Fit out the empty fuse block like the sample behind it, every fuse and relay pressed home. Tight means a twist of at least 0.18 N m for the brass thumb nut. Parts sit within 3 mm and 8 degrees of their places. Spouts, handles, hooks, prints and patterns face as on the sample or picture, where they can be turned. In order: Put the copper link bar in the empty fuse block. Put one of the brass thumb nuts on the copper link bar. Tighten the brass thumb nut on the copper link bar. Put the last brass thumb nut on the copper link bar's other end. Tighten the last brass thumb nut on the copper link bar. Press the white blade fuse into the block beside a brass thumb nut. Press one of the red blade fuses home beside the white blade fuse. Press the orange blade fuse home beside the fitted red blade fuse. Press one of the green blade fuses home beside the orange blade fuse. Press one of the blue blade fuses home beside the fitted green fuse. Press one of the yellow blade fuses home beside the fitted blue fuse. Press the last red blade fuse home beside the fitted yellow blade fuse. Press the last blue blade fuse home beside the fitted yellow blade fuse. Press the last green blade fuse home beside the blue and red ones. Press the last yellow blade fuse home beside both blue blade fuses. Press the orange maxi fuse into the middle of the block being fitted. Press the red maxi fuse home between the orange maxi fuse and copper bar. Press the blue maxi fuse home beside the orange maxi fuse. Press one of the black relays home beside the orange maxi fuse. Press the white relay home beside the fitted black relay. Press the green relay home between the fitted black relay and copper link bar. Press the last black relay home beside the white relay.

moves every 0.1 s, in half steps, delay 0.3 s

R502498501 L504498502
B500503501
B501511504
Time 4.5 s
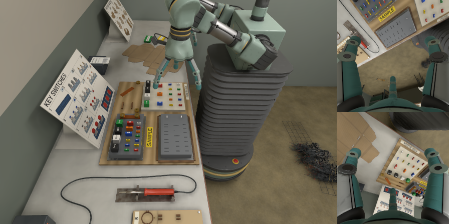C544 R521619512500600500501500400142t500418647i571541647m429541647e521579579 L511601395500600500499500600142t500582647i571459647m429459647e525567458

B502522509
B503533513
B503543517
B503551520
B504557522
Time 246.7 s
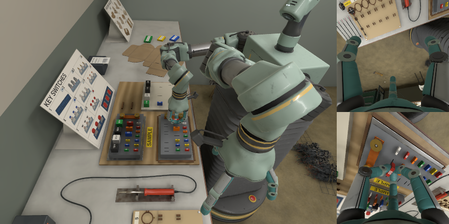C544 R515669409500600500503500400002t500487644i503505645m494505643e507622477 L537601301500600500479500598142t500582647i571459647m429459647e538568366

hold
hold
R506500502500494500500
R510502502500490500500
hold
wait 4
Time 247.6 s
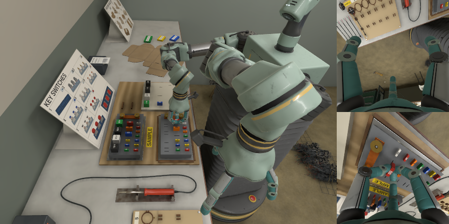C544 R516670409500600500507500400002t500487644i503505645m494505643e507622477 L537601301500600500479500598142t500582647i571459647m429459647e538568366

hold
hold
hold
R502500501
R502504501
R501508503
R501508503
R501508503
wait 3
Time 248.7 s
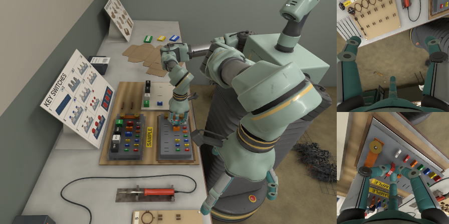C544 R516672409500600500507500400002t500487644i503505645m494505643e508623477 L537601301500600500479500598142t500582647i571459647m429459647e538568366

R501510503
R501522503
R501530503
R501532503
R501526503
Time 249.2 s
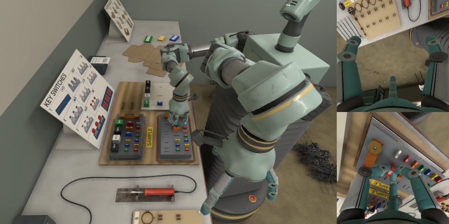C544 R516673409500600500507500400002t500487644i503505645m494505643e508624478 L537601301500600500479500598142t500582647i571459647m429459647e538568366

R501522503m536478459
R501508503t500534474
R501498503
R501494503m536477459
hold
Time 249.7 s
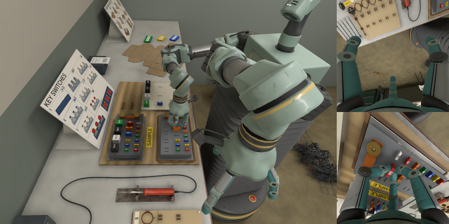C544 R516674409500600500507500400002t500488644i503506645m494506643e508625478 L537601301500600500479500598142t500582647i571459647m429459647e538568366

hold
hold
R502498501t500519489i477484480m522486483
R502496501t500500499i499500500m501500500
R502478501t500499500i501501500m499501500
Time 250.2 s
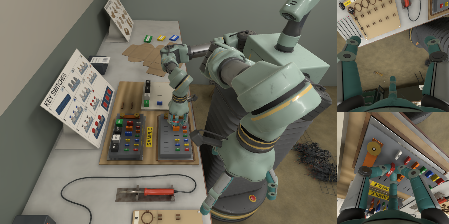C544 R516674409500600500507500400002t500487644i503506645m494506643e508625478 L537601301500600500479500598142t500582647i571459647m429459647e538568366

R500460504t500498500i502501500m498501500
R494452515t500498499i502501499m498501499
R488460529t500492500i510504499m493503500
R474478556t500492502i513505501m491504502
R459488581500502500500t500495502i512504501m491504503
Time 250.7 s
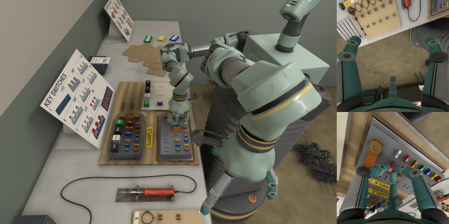C544 R516669410500600500507500400008t500484644i506507646m491507644e507622478 L537601301500600500479500598142t500582647i571459647m429459647e538568366

R445494605500504500500i508502501m493503502
R437496619
R436498621500504500500t500499501
R441502614500504500500
R450514598
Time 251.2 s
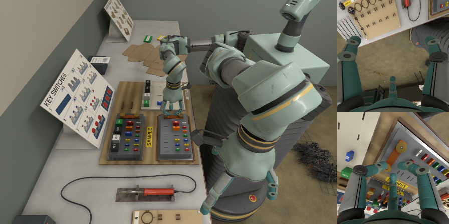C544 R507667426500600500506500400030t500477646i519512646m481512646e508618496 L537601301500600500479500598142t500582647i571459647m429459647e538568366

R460526579500504500500m499500501
R472532556
R483530536
R491520520
R497510507
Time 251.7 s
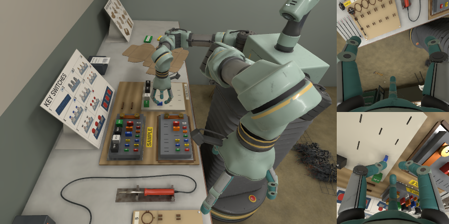C544 R495671447501600500503500400032t500476647i520512646m479512647e513619514 L537601301500600500479500598142t500582647i571459647m429459647e538568366

hold
hold
hold
hold
hold
R503496499
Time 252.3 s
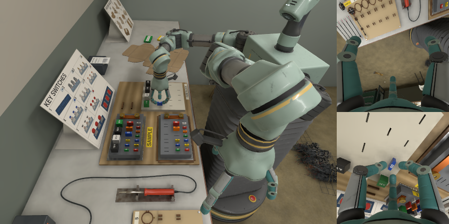C544 R494673449500600500503500400032t500476647i520512646m479512647e514620516 L537601301500600500479500598142t500582647i571459647m429459647e538568366

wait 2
R503510499t500506500i496498501m505497500
R503522499
R503526499t500506500i496497500m505497500
R502520501t500506499i495497499m505497499
Rt500506500i495497500m505497500
R502504501t500505500i495497500m505497500
Rt500499500i495497500m502499500
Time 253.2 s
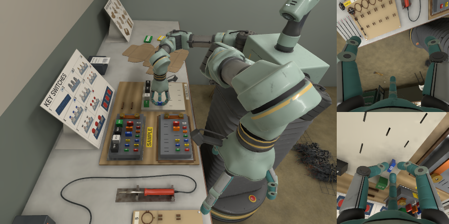C544 R495677448500600500503500400021t500482647i516510647m484509647e514623516 L537601301500600500479500598142t500582647i571459647m429459647e538568366

Rt500508496i490494495m510494495
Rt500524485i473484479m527484479
Rt500537473i463477460m538477460
R503486499t500539468i465476458m535476458
R503468499i465477457m535476457
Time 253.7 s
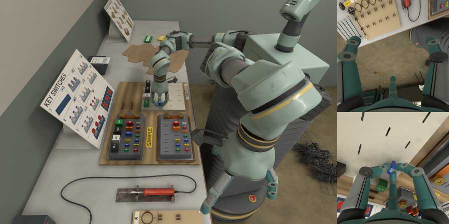C544 R494678448500600500503500400005t500487646i506506645m494506644e514623516 L537601301500600500479500598142t500582647i571459647m429459647e538568366

R504448495499492502500t500537470m535476458
R507432488499480502500t500536471
R512428477500462500500
R518432462500438500500
R522448448500414500500
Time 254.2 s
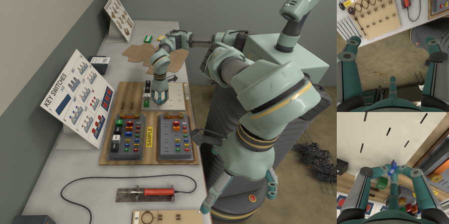C544 R495671448500600500507500400003t500489645i505507643m495507643e513619515 L537601301500600500479500598142t500582647i571459647m429459647e538568366

R527468437500396500500
R529484432502384501500
R530494428500380500500
R530496428500376500500
R530496428500376500500
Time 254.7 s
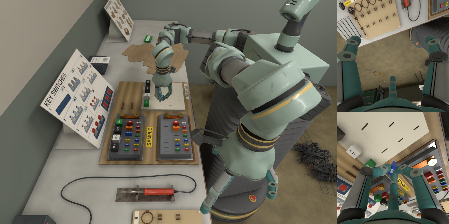C544 R499662437500600500564500423003t500489645i505507643m495507643e509609506 L537601301500600500479500598142t500582647i571459647m429459647e538568366

R532496429500376500500
R532498429500378500500
R532498429500378500500
R530498428500376500500
R530498428498376499500
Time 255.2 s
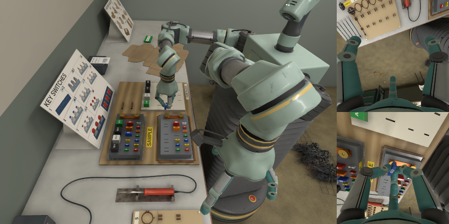C544 R505661421500600500600500504003t500489645i505507643m495507643e507602491 L537601301500600500479500598142t500582647i571459647m429459647e538568366

R530498428498376499500
R530498430498380499500
R527500436499386502500
R526510444499400502500
R522524453500416500500
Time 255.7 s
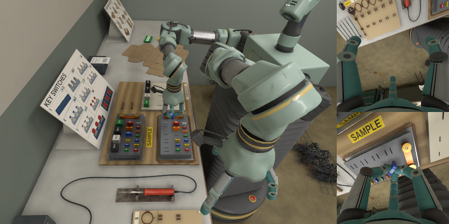C544 R511662407500600500565499576003t500489645i505507643m495507643e507596475 L537601301500600500479500598142t500582647i571459647m429459647e538568366

R517532466500436500500
R511536479498456499500
R507528488498474499500
hold
hold
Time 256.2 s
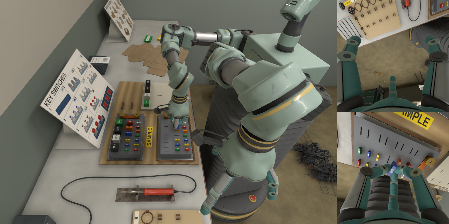C544 R515666396500600501506499600003t500489645i505507643m495507643e508596464 L537601300500600500479500598142t500582647i571459647m429459647e538568366

hold
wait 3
R500498504
hold
hold
hold
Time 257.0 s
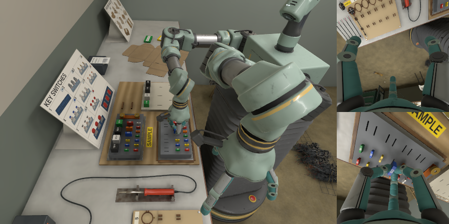C544 R516669395500600500498500600003t500489645i505507643m495507643e508598464 L537601300500600500479500598142t500582647i571459647m429459647e538568366

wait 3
R504500502
R504504502
R504508502
R504510502
R504510502
R504508502
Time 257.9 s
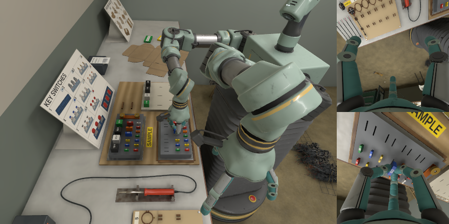C544 R516670395500600500498500600003t500489645i505507643m495507643e508598464 L537601300500600500479500598142t500582647i571459647m429459647e538568366

R501506503
R501502503
hold
hold
R501510503
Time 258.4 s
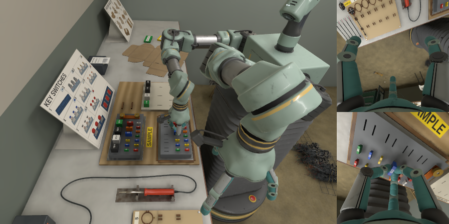C544 R516672395500600500498500600003t500489645i505507643m495507643e508599463 L537601301500600500479500598142t500582647i571459647m429459647e538568366

R501522503e498526499
R501530503
R501532503
R503530503
R503520503
R503508503
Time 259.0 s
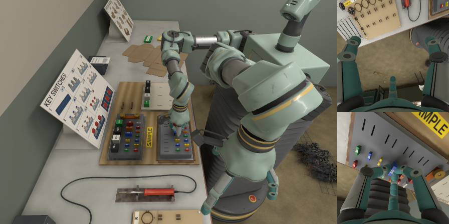C544 R516674395500600500498500600003t500489645i505507643m495507643e508602463 L537601301500600500479500598142t500582647i571459647m429459647e538568366

R501496503
R501492503
hold
R503494503499498502500
hold
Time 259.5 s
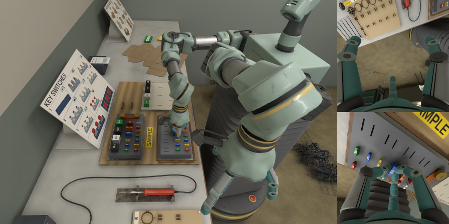C544 R516674395500600500498500600003t500489644i505507643m495507643e508602463 L537602300500600500479500598142t500582647i571459647m429459647e538568366

hold
R503494503500500500500
Rt500520488i479485482m521485482
R501496503t500501500i499500500m501500500
R501486503t500499500i501501500m499501500
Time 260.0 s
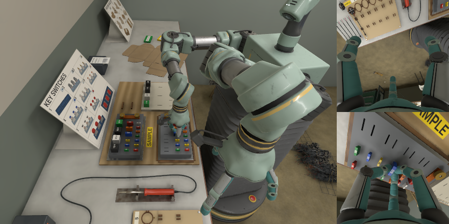C544 R516674395500600500497500600003t500489645i505507643m496507643e508602463 L537601300500600500479500598142t500582647i571459647m429459647e538568366

R501466503t500498500i502501500m498501500
R498454510500506500500t500498499i502501499m498501499
R495456522500518500500t500492499i508503500m492503500
R485470546500540500500t500482501i517507502m483507502
R474484572500564500500i518507502m482507502
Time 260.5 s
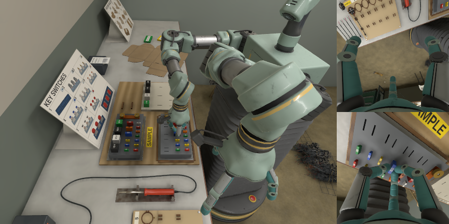C544 R516670395500600500498500600009t500486645i508509644m493509644e508599464 L537601301500600500479500598142t500582647i571459647m429459647e538568366

R463492597500586500500m486505502
R455498618500604500500i507502501
R449498630500616500500
R448498634500622500500i502500501m498500501
R449498637500624500500
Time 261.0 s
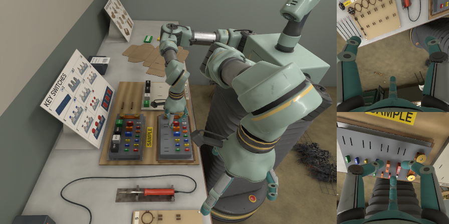C544 R508666413500600500552500585047t500468646i526516646m473516646e506598480 L537601301500600500479500598142t500582647i571459647m429459647e538568366

R449498637500624500500
R449498637500622500500
R448498634500622500500
R448498634502624501500
R447498636502624501500
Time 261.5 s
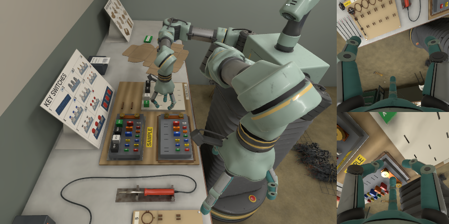C544 R498666439500600500598500520049t500468646i528516647m472516647e510603509 L537601301500600500479500598142t500582647i571459647m429459647e538568366

R449498637500624500500
R448496634500622500500
R449496630500620500500
R452498623502612501500
R458506608502600501500
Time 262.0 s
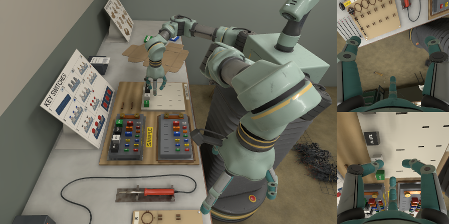C544 R485666471500600499569500428049t500468646i528516647m472516647e520607530 L537601301500600500479500598142t500582647i571459647m429459647e538568366

R466516590500582500500
R476524568500564500500
R483528545500544500500
R491524527502526501500
hold
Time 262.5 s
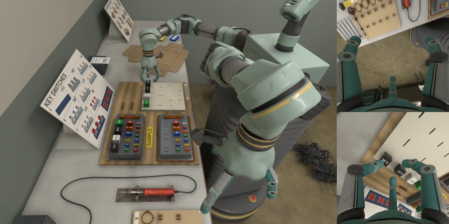C544 R477669491500600500514499401049t500468646i528516647m472516647e528610540 L537601301500600500479500598142t500582647i571459647m429459647e538568366

hold
hold
hold
hold
hold
R502496496
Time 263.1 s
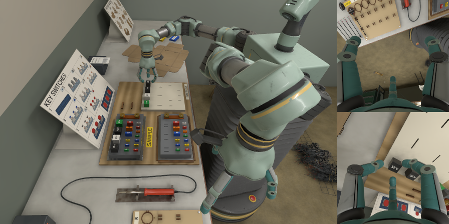C544 R476672494500600500503500400049t500468646i528516647m472516647e529612541 L537601301500600500479500598142t500582647i571459647m429459647e538568366

R502496494
hold
hold
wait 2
R503516499t500508500i492496500m508496500
R503532499t500511500i489494500m511494500
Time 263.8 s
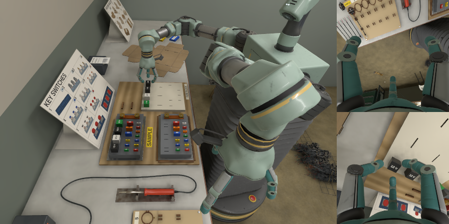C544 R476672494500600500503500400049t500468646i528516647m472516647e528612541 L537601301500600500479500598142t500582647i571459647m429459647e538568366

R503532499500502500500t500511501i489494500m511494500
R501520498t500506500i498499499m505497499
Rt500501498i495498497m505498497
Rt500503497i491496495m508496495
Rt500505496i487494494m511494494
Rt500505498
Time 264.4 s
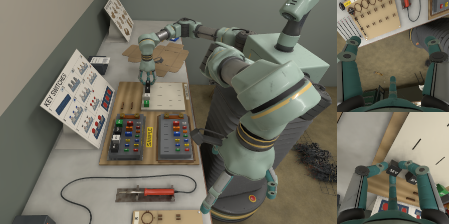C544 R476677494500600500502500400028t500480647i521511647m480511647e528614541 L537601301500600500479500598142t500582647i571459647m429459647e538568366

hold
hold
R504480502m511496496
R503462499500498500500
R505440487500488500500
R511432470500472500500
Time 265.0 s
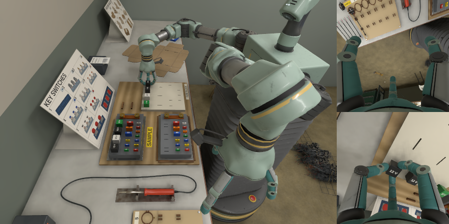C544 R476677493500600500502500400025t500481644i520509646m481509645e528614541 L537601301500600500479500598142t500582647i571459647m429459647e538568366

R520440443500448500500
R525458420500426500500
R534476395500404500500
R536488379500388500500
R539494371500380500500
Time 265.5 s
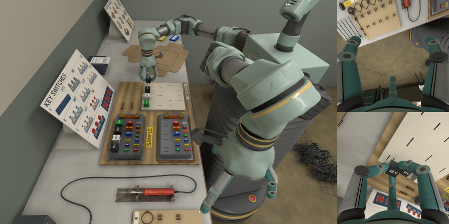C544 R477667488500600500522500402025t500481645i520509646m481509646e526608538 L537601301500600500479500598142t500582647i571459647m429459647e538568366

R541496367500378500500
R543498368500378500500m512497495
R541496367500376500500
R543496368500376500500
R540498369500376500500
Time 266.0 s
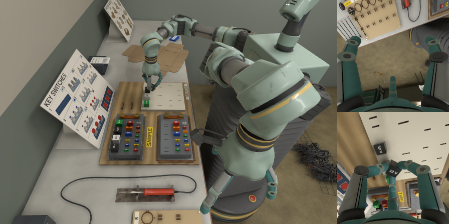C544 R485665459500600500591500459025t500481645i520509646m481509646e516605523 L537601301500600500479500598142t500582647i571459647m429459647e538568366

R540498369498378499500
R540498369498378499500i487496495
R540496369498376499500
R539496371499378502500
R539498377499384502500
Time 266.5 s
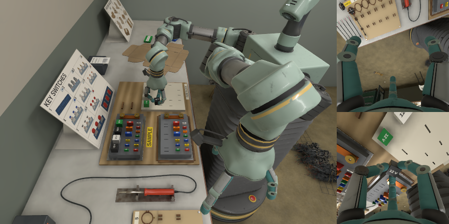C544 R494665431500600500588499547025t500481644i520509646m481509645e508600499 L537601301500600500479500598142t500582647i571459647m429459647e538568366

R537498387500392500500i487497495
R532502405500408500500
R526506424498424499500
R518514447498446499500
R512518466498464499500
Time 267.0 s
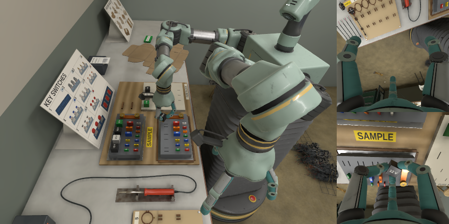C544 R501665405500600501524499597025t500481644i520510646m481509646e507596474 L537601300500600500479500598142t500582647i571459647m429459647e538568366

R507514483
hold
hold
R502498501499500502500
hold
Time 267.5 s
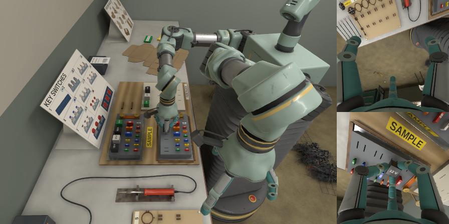C544 R504668397500600500498500600025t500481644i520510646m481509646e508597466 L537601300500600500479500598142t500582647i571459647m429459647e538568366

hold
hold
hold
Rm512497495
hold
hold
